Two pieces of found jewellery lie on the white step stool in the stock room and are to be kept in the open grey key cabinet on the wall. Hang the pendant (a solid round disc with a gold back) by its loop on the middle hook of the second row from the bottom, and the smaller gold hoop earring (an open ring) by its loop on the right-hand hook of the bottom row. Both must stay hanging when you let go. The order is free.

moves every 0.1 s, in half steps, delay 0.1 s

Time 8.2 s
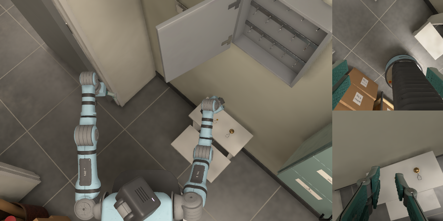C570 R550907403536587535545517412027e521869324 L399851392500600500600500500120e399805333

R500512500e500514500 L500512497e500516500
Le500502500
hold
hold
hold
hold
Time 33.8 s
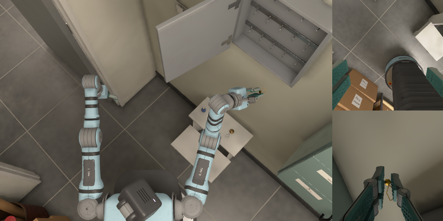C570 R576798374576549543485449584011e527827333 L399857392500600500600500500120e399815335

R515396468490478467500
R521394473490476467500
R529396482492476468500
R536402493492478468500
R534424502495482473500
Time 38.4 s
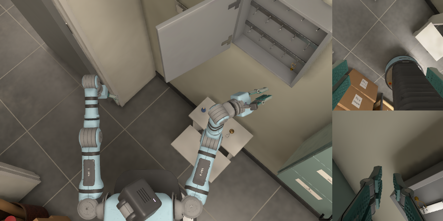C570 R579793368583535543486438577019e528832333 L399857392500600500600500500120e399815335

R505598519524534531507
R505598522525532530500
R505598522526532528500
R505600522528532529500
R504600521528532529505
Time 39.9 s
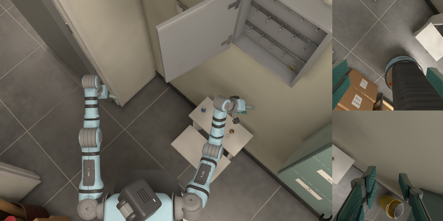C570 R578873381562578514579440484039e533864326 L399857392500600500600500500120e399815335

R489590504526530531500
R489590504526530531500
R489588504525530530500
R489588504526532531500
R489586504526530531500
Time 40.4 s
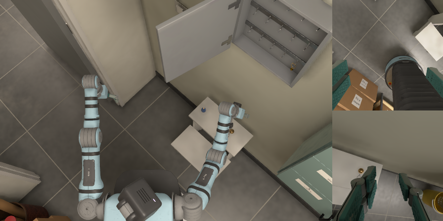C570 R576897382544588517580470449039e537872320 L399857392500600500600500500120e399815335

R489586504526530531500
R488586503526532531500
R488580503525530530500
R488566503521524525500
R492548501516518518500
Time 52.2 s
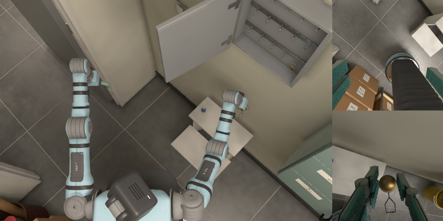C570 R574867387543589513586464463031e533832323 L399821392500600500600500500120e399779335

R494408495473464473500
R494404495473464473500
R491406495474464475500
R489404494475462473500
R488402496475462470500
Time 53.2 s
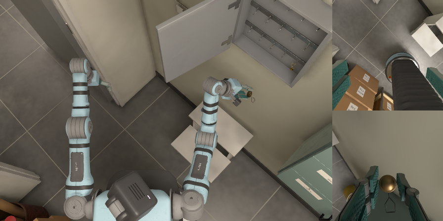C570 R568816384572567518555429544031e521821332 L399821393500600500600500500120e399779335

R485400490472466471500
R486400489472464471500
R486402489474464472500
R487404490473466473500
R491404493471466472500
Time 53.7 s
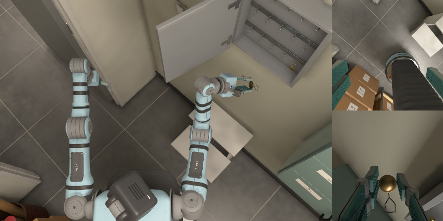C570 R564789381580553529517434574031e516811335 L399821392500600500600500500120e399779335

R492406497474466472500
R496404499475464470500
R499404504475464470500
R502406507475464470500
R509404512475464470500
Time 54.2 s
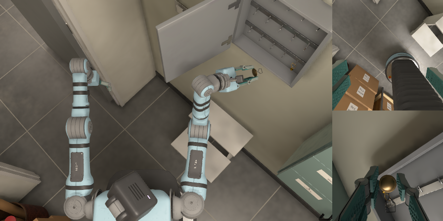C570 R563765382580542543476456586031e515797336 L399821393500600500600500500120e399779335

R514406518476464469500
R520408523479462468500
R526412528481462470500
R527430524484470475500
R522454517491478483500
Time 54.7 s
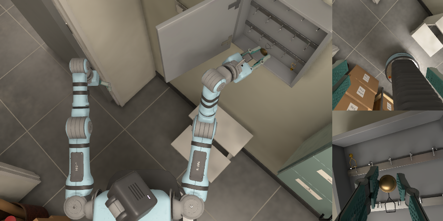C570 R569742388574533559443484580031e520779332 L399821393500600500600500500120e399779335

R513474510496486489500
hold
hold
hold
R507502513504500498500
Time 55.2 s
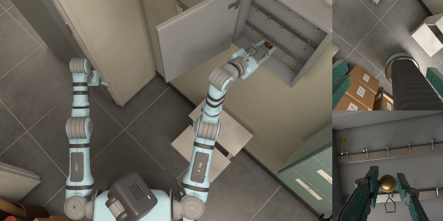C570 R570739390571531563437488577031e521776331 L399821393500600500600500500120e399779335

R519502525505500497500
R523502529
R523502526
R521502522
R518504516
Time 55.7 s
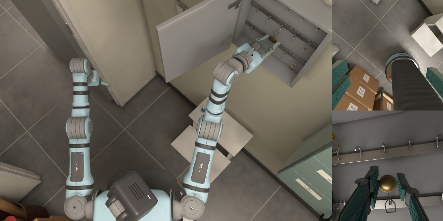C570 R576740397572529563438488577031e523774330 L399821393500600500600500500120e399779335

R511508511
R508510509
R505512507
R503512502
R500508500
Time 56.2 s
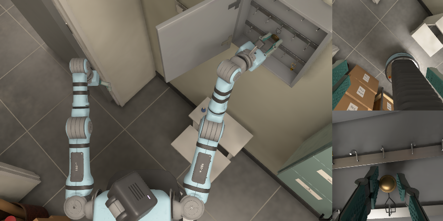C570 R578743399572529563437488577031e525776330 L399821393500600500600500500120e399779335

hold
hold
hold
hold
R500500500500502500509
hold
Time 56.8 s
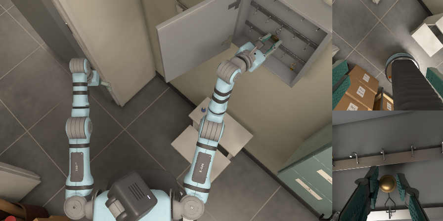C570 R578743399572529563438488577031e524776330 L399821393500600500600500500120e399779335

hold
hold
R493498492
R479494478
R461492462
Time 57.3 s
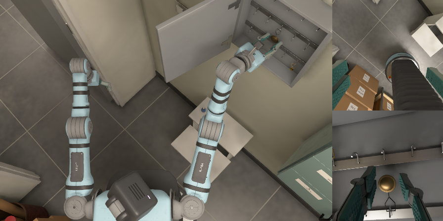C570 R576743397572528563438487577040e524778331 L399821393500600500600500500120e399779335

R444490448
R433490440
R429490434
R440492443
R455492460
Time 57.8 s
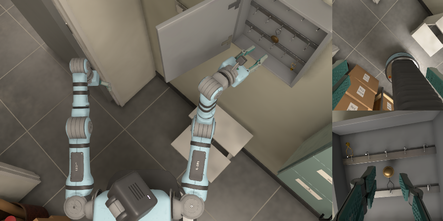C570 R560740381572527564437487577040e516784334 L399821392500600500600500500120e399779335

R475496477
R492500491498502503500
R498500499
hold
hold
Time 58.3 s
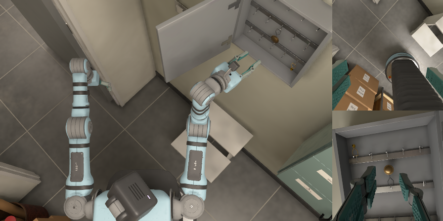C570 R556740379572529563438487577040e513783335 L399821393500600500600500500120e399779335

hold
hold
hold
hold
hold
hold
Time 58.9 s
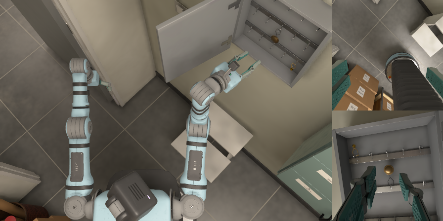C570 R556740379572529563438487577040e513783335 L399821393500600500600500500120e399779335

hold
hold
hold
hold
hold
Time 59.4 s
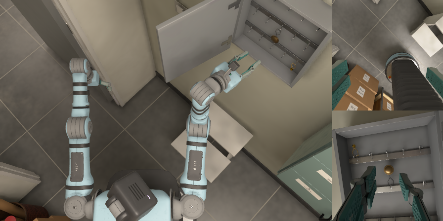C570 R556740379572529563438487577040e513783335 L399821393500600500600500500120e399779335

done
